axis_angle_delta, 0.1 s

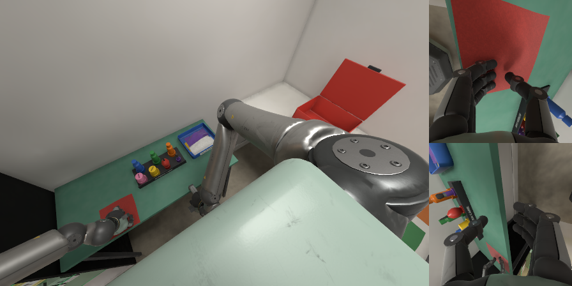R 365 -80 37, 67 7 -74, -75 6 -66, 46, tips 0 -33 145, 23 31 147, 0 31 146, -23 31 146. L 458 239 23, 42 0 -91, 91 -1 42, 15, tips 0 17 145, 23 -15 147, 0 -15 147, -23 -15 147. Base. Camera 115 -39 810, 48 -32 -82, -55 -83 0

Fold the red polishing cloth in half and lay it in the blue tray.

right position: 0.0 0.0 0.0; gripper: 4.6; thumb: 0.0 0.0 0.0; index: 0.0 0.0 0.0; middle: 0.0 0.0 0.0; ring: 0.0 0.0 0.0
left position: -0.3 -0.1 -0.2; rotation: -0.37 0.85 -0.37 0.3; gripper: 1.8; thumb: 0.0 0.0 0.0; index: 0.0 -0.4 0.0; middle: 0.0 -0.3 0.2; ring: 0.0 -0.4 0.1
base: 0.0 0.0 0.0
